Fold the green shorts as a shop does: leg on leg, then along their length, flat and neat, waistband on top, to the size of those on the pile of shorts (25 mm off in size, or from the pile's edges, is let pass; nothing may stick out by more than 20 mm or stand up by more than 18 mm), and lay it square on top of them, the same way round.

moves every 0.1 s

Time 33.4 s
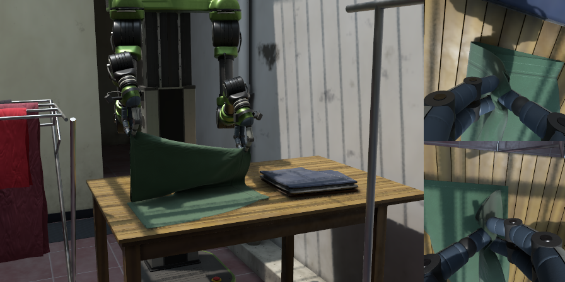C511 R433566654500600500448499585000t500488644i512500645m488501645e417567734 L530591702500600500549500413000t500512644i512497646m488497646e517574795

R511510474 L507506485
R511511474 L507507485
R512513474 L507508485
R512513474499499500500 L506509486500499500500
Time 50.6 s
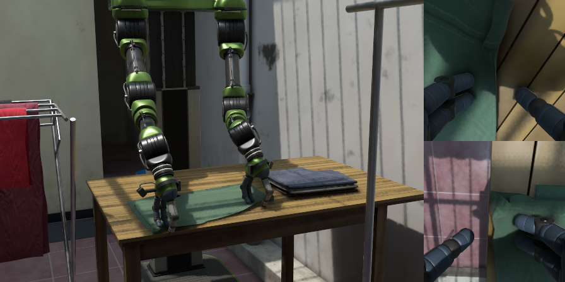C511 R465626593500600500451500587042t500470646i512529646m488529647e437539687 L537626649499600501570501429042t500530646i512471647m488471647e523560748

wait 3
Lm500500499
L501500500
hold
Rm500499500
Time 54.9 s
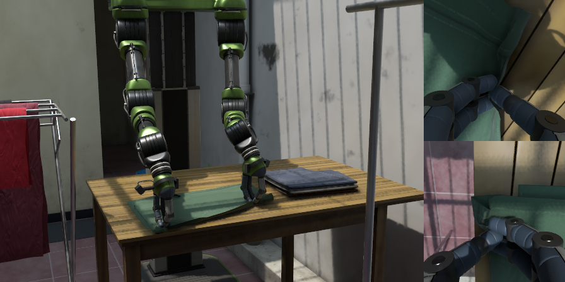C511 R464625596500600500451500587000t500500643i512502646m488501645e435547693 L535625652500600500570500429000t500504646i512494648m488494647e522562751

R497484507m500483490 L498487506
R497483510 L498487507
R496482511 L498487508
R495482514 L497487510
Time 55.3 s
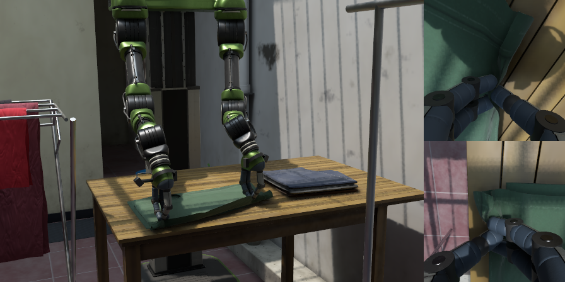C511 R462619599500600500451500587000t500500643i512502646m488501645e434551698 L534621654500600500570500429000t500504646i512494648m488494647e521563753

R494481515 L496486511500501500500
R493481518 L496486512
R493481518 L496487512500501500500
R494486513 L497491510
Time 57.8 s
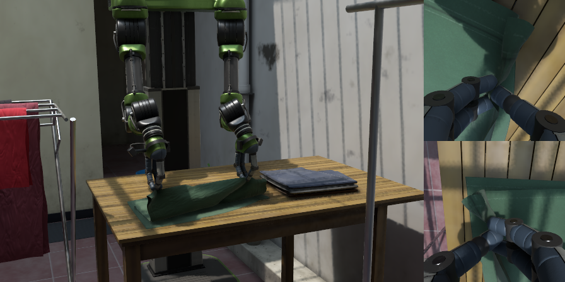C511 R456600615500600500450500587000t500500643i512502646m488501645e429562713 L529608666500600500568500427000t500504646i512494648m488494647e520568763

R491471524 L493481519
R491471525 L493482520
R490472526 L493481520500501500500
R490472526500499500500 L493481520
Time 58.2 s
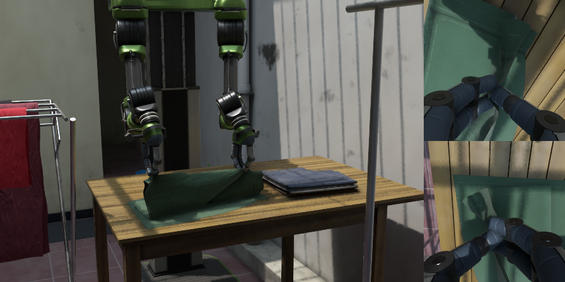C511 R453591623500600500450500587000t500500643i512502646m488501645e427565718 L527601672500600500567500426000t500504646i512494648m488494647e519570768

R490473526 L493482520500502500500
R490473525 L493483519
R490475526 L493485519
R490475526 L493485519501501501500
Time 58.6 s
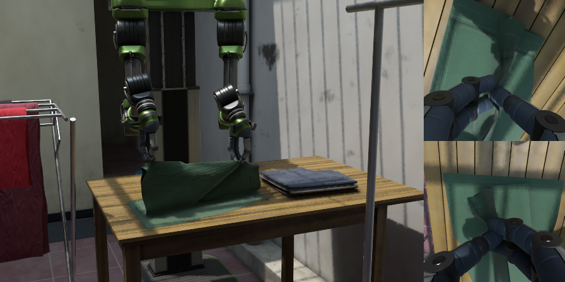C511 R449582632500600499450501586000t500500643i512502646m488501645e426567722 L524596678500600499566499425000t500504646i512494648m488494647e519571772

R490476526 L493485519501502500500
R490476526 L493485519
R489475526501499500500 L493485519500502500500
R489476527 L493486519
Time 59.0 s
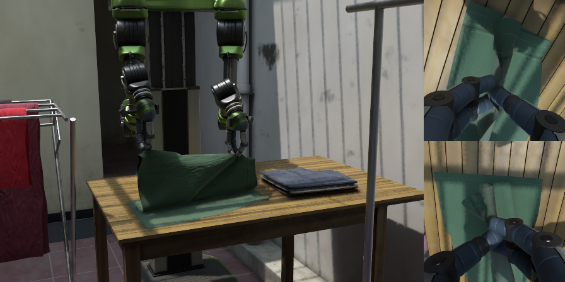C511 R446574640500600500449501586000t500500643i512502646m488501645e425569725 L522591684500600500564500423000t500504646i512494648m488494647e519572775

R489476528 L493487519500502500500
R489477528500499501500 L493487519
R489477527 L494487518500502500500
R489479527 L494488518
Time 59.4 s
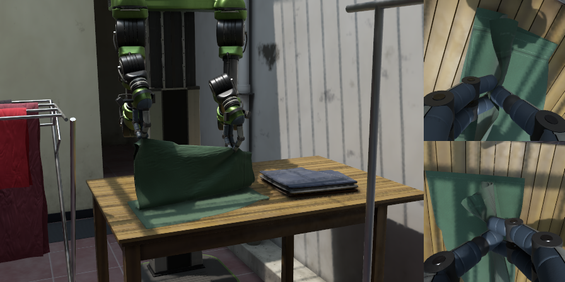C511 R442567648500600499448501586000t500500643i512502646m488501645e424569727 L520587690500600500563500422000t500504646i512494647m488494647e518573779

R489482527 L494490518501502501500
R489484527 L493490518
R490487526 L493492518
R490489525 L494493517500501500500
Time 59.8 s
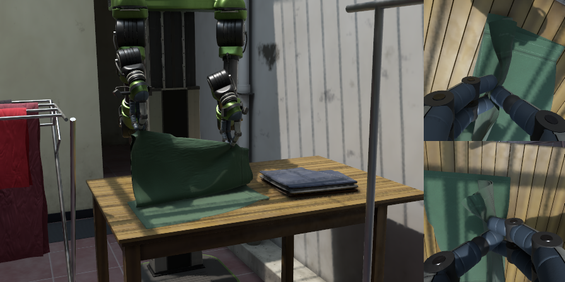C511 R438561658500600499448500586000t500500643i512502646m488501645e422570729 L517584696500600500561501421000t500504646i512494647m488494647e518574782

R491492525 L494494516
R491493524 L494495516500501500500
R491494524 L494495515500501500500
R491495523 L494496515
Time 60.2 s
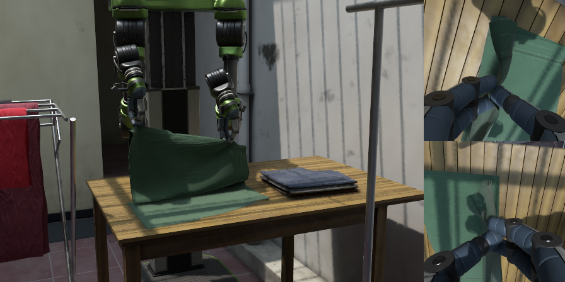C511 R435559666500600499448500586000t500500643i512502646m488501645e421572733 L515582701500600500560500420000t500504646i512494647m488494647e518574785

R491496523 L495496515500501500500
R492497521 L495497514
R495498515 L497498510
hold
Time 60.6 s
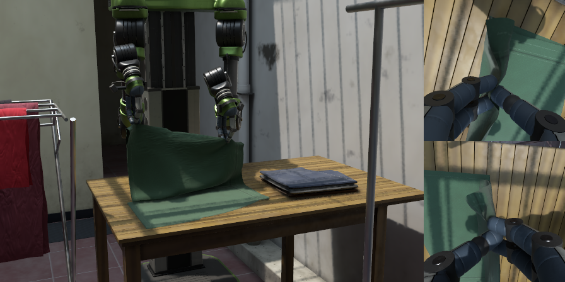C511 R433558672500600499448500586000t500500643i512502646m488501645e420573737 L513581705500600500560500420000t500504646i512494647m488494647e519575788

R499499503
hold
R500499501
hold
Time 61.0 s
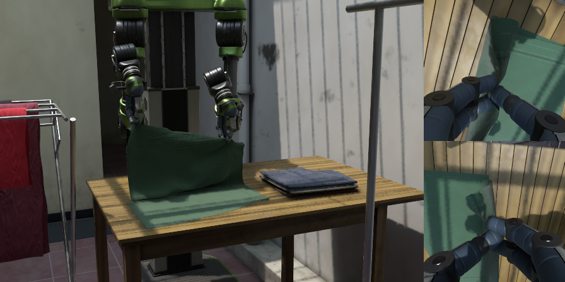C511 R433558672500600500448500586000t500500643i512502646m488501645e420573737 L514581705500600500560500420000t500504646i512494647m488494647e519575788

hold
hold
hold
hold
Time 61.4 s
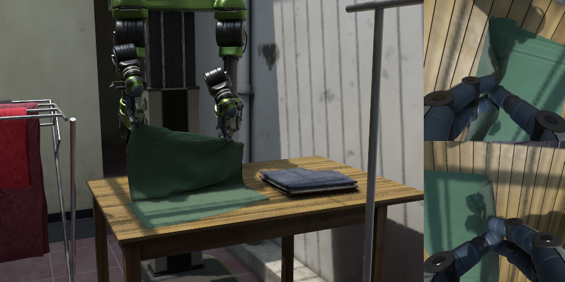C511 R433558672500600500448500586000t500500643i512502646m488501645e420573737 L513581705500600500560500420000t500504646i512494647m488494647e519575788

hold
hold
hold
hold
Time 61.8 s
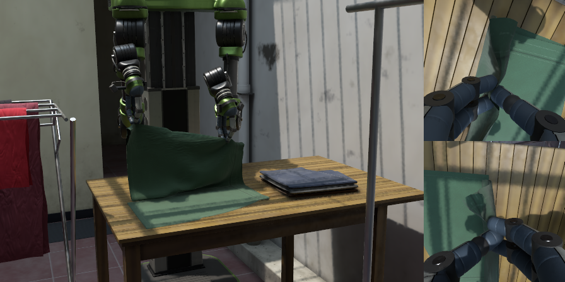C511 R433558672500600500448500586000t500500643i512502646m488501645e420573737 L513581705500600500560500420000t500504646i512494647m488494647e519575788

hold
hold
hold
hold
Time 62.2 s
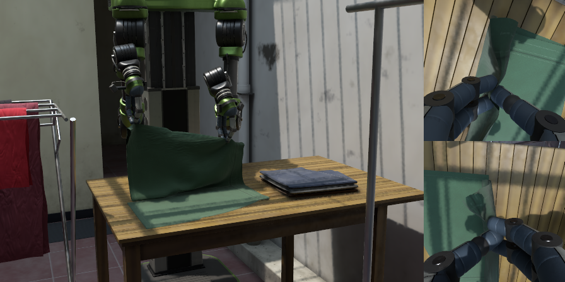C511 R433558672500600500448500586000t500500643i512502646m488501645e420573737 L513581705500600500560500420000t500504646i512494647m488494647e519575788

hold
hold
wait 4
R500498501 L500499501
R500493501e500494499 L500494501e500494500
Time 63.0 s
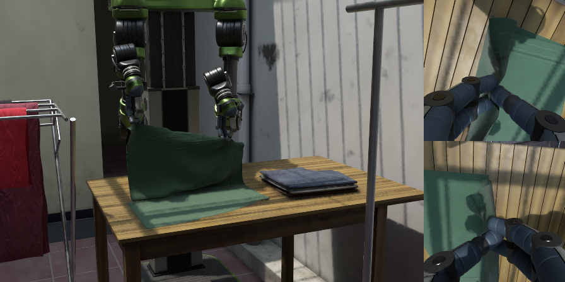C511 R433558672500600500448500586000t500500643i512502646m488501645e420573737 L513581705500600500560500420000t500504646i512494647m488494647e519575788

R500487501e500488499 L500488501e500488500
R500484502e500484500 L500484501e500484500
R500488502e500488501 L500488502e500488501
hold
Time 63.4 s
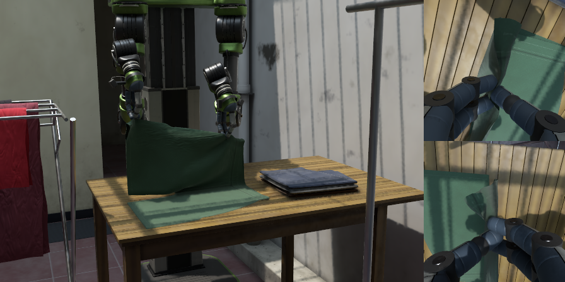C511 R433554672500600500448500586000t500500643i512502646m488501645e420569737 L513577705500600500560500420000t500504646i512494647m488494647e519570788

hold
hold
hold
hold
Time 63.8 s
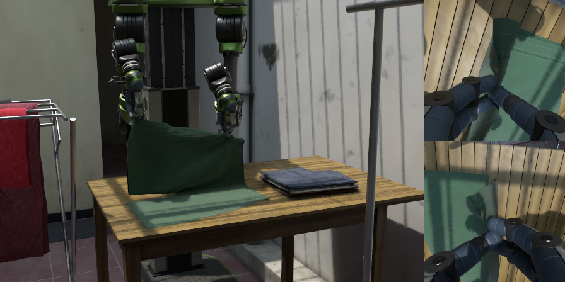C511 R433554672500600500448500586000t500500643i512502646m488501645e420568737 L513577705500600500560500420000t500504646i512494647m488494647e519570789

R498499500 L500500501
R497499498500499499500 L500501501
R496499497 L500502501
R496499496 L500502501
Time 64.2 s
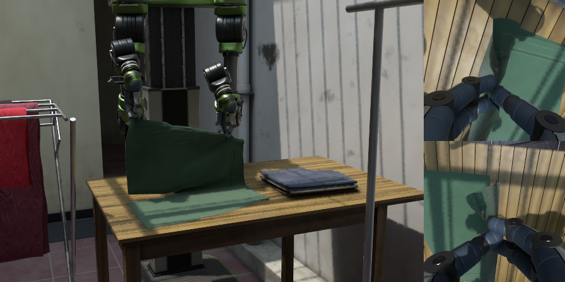C511 R432554671501600500448500585000t500500643i512502646m488501645e420568737 L513578705500600500560500420000t500504646i512494647m488494647e519570789

R496499497
R497499498 L500501501
R497499499
hold
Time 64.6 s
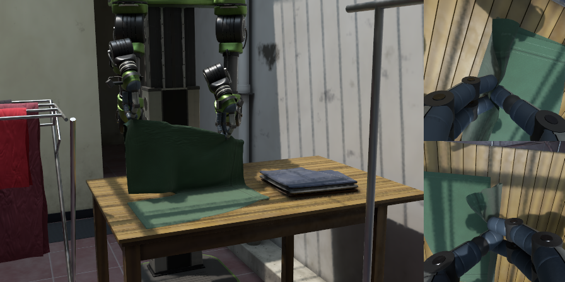C511 R431554670501600500447500585000t500500643i512502646m488501645e419568736 L513578705500600500560500420000t500504646i512494647m488494647e519570789

hold
L501500501
R500499501
hold
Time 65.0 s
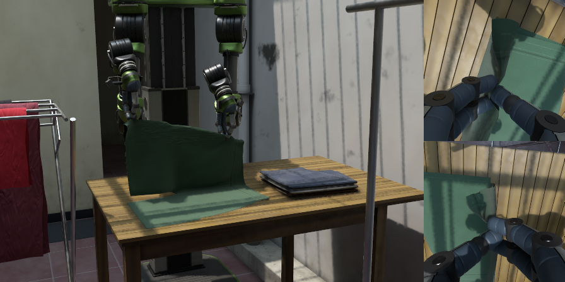C511 R431554670501600500448500585000t500500643i512502646m488501645e419568736 L513578705500600500560500420000t500504646i512494647m488494647e519570789

hold
hold
hold
hold
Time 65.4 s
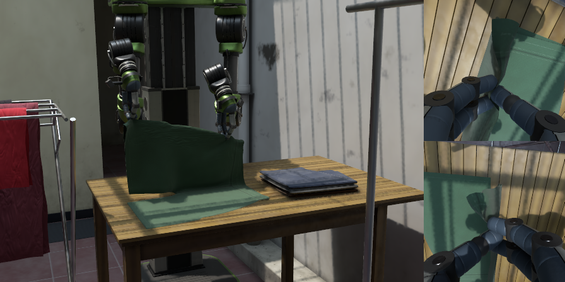C511 R431554670501600500448500585000t500500643i512502646m488501645e419568736 L513578705500600500560500420000t500504646i512494647m488494647e519570789

hold
hold
hold
hold
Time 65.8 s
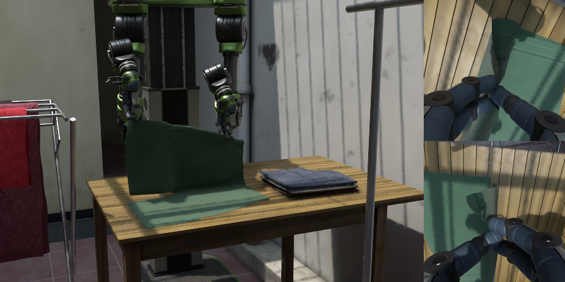C511 R431554670501600500448500585000t500500643i512502646m488501645e419568736 L513578705500600500560500420000t500504646i512494647m488494647e519570789

hold
hold
hold
hold
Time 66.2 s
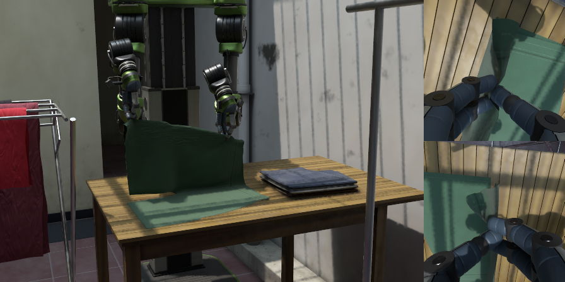C511 R431554670501600500448500585000t500500643i512502646m488501645e419568736 L513578705500600500560500420000t500504646i512494647m488494647e519570789

hold
hold
hold
hold
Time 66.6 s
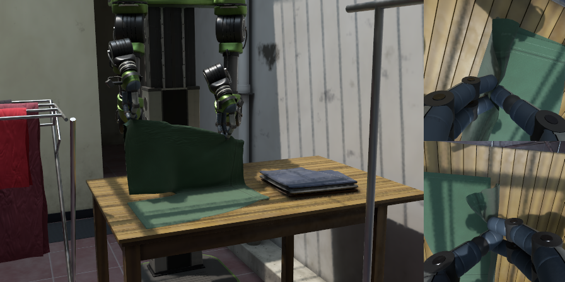C511 R431554670501600500448500585000t500500643i512502646m488501645e419568736 L513578705500600500560500420000t500504646i512494647m488494647e519570789

hold
hold
hold
hold
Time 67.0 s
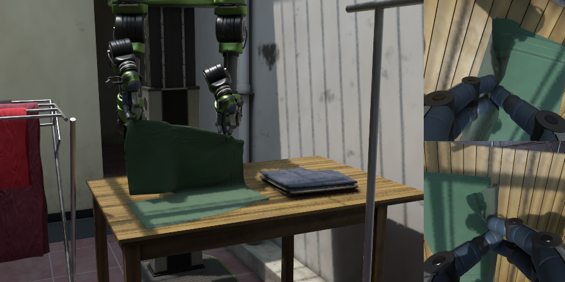C511 R431554670501600500448500585000t500500643i512502646m488501645e419568736 L513578705500600500560500420000t500504646i512494647m488494647e519570789

hold
hold
hold
hold
R502502496 L502502497
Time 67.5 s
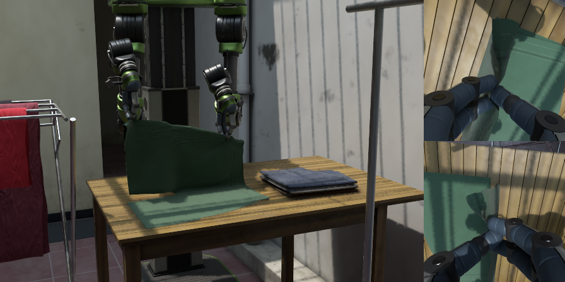C511 R431554670501600500448500585000t500500643i512502646m488501645e419568736 L513578705500600500560500420000t500504646i512494647m488494647e519570789

R503505491 L504504492
R505508486 L506506488
R505509485 L506507487
R506510484 L506508487499499499500
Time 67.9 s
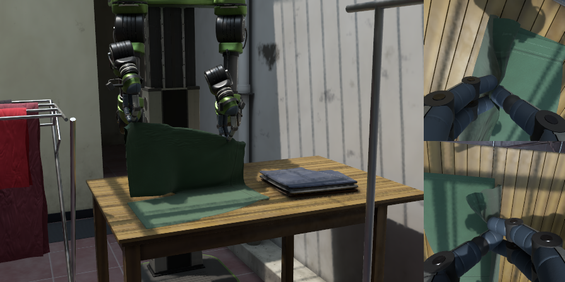C511 R432556666501600500448500585000t500500643i512502646m488501645e420568735 L515580701500600500560500420000t500504646i512494647m488494647e519570787

R506511484 L506508488
R507512483 L506508488499498500500
R507513483 L506509487
R508515482 L506511487500499500500
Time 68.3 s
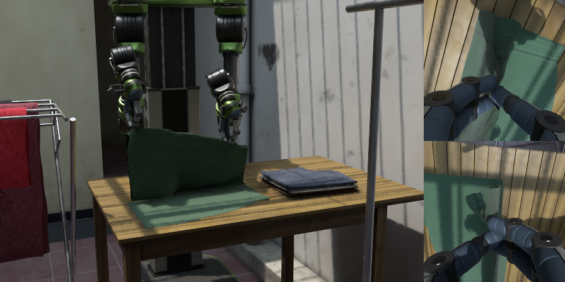C511 R434561660501600500447500585000t500500643i512502646m488501645e420567734 L516583696500600500561500421000t500504646i512494647m488494647e519570785

R508517481 L506512486500499500500
R509519480 L506512487
R509519479 L507513486500499500500
R509520479 L507513486500499500500
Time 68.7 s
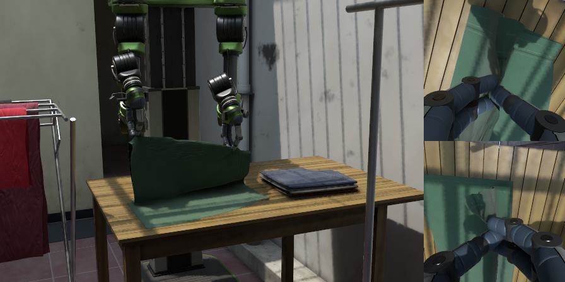C511 R437567653501600500448500585000t500500643i512502646m488501645e421567733 L518588691500600500562500421000t500504646i512494647m488494647e519569782

R509521479500501500500 L507514486499498500500
R509522479 L506514487
R509523479 L506515487
R509523479 L506514487500499500500
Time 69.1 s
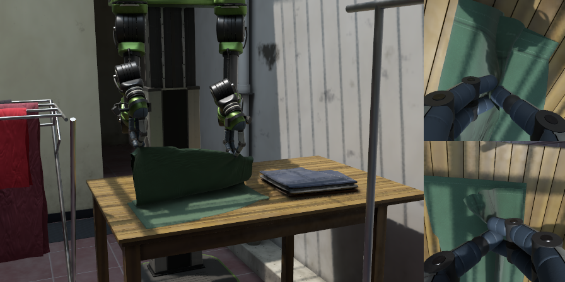C511 R440575645501600501448499586000t500500643i512502646m488501645e422567731 L520593686500600500563500422000t500504646i512494647m488494647e519569780

R509523479499501500500 L506514487500499500500
R509522479 L506514487500498500500
R509522479 L506514487
R509521480 L506514487
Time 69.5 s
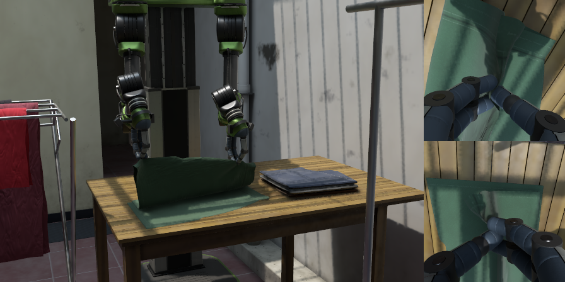C511 R442582638500600501449500586000t500500643i512502646m488501645e423566729 L522597682500600500564500423000t500504646i512494647m488494647e519568777

R509521480 L506513487499499500500
R509521480 L506513488
R509522480 L506513488499498500500
R509523480499501500500 L506514488
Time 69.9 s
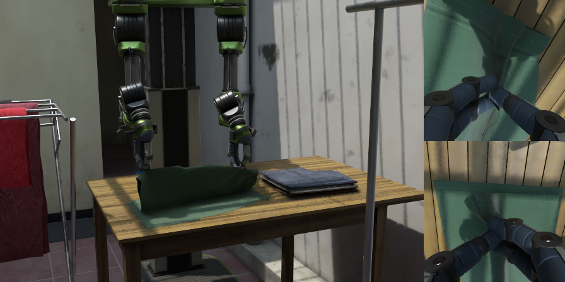C511 R446591630500600501449499586000t500500643i512502646m488501645e424564725 L524603677500600500565500424000t500504646i512494647m488494647e519567774

R509523480 L506514488500498500500
R509523481 L506514488
R509522481 L506513488500499499500
R509522481 L506513488
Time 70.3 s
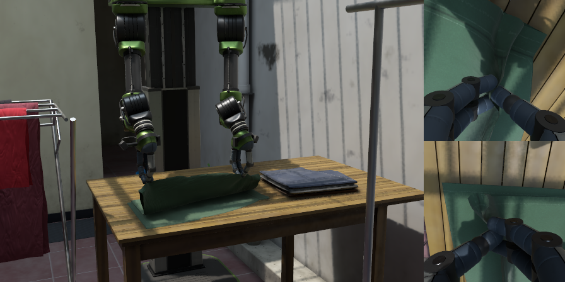C511 R449599623500600501450500586000t500500643i512502646m488501645e425563721 L526608672500600500567500426000t500504646i512494647m488494647e519566770

R509522481 L505513489499499500500
R509522482 L505513490499498500500
R509521483499501500500 L505512490
R508520484 L505512490
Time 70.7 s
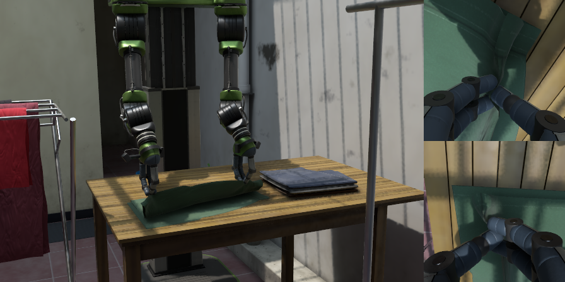C511 R452607616500600501450500587000t500500643i512502646m488501645e427560716 L528612668500600500568500427000t500504646i512494647m488494647e520565767

R507520485 L505512490500499500500
R506519486 L505512491
R506518488 L505510491500499500500
R506517489 L504510492
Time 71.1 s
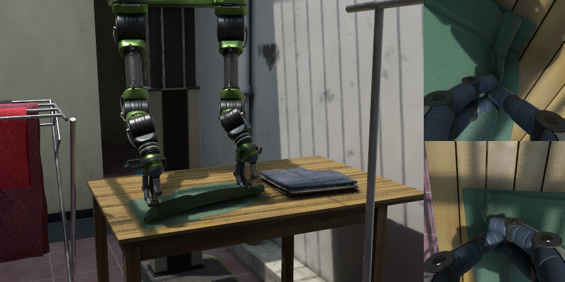C511 R454614611500600500451500587000t500500643i512502646m488501645e428557711 L529617664500600500569500427000t500504646i512494647m488494647e520564764

R506517490 L504510493500499500500
R506516490 L503510493
R506514491500500500500 L503509494499499500500
R504509494 L502506496499499500500
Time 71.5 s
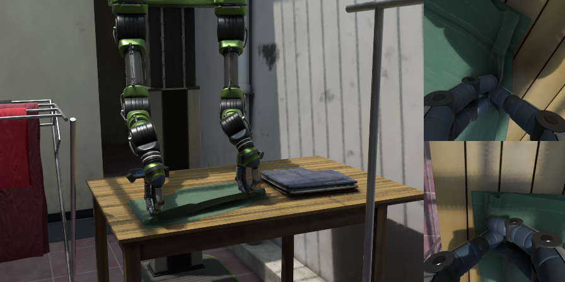C511 R456620607500600500451500587000t500500643i512502646m488501645e429554707 L530620661500600500569500428000t500504646i512494647m488494647e520562761

R502504498
hold
hold
hold
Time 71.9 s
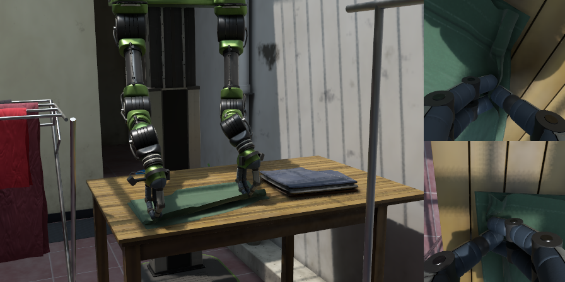C511 R456621606500600500451500587000t500500643i512502646m488501645e430553706 L531621661500600500570500428000t500504646i512494647m488494647e520562760

hold
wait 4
R501501501 L501501500
R501504500 L501504500
R502505500 L501505499
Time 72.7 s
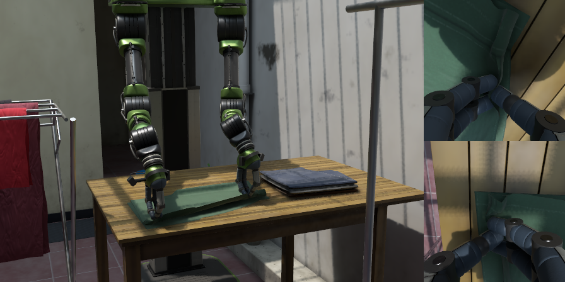C511 R457622606500600500451500587000t500500643i512502646m488501645e430553705 L531621661500600500570500428000t500504646i512494647m488494647e520562760

R502504500 L500505500
R502503500 L500503500
R501502501 L500502501
L500501501
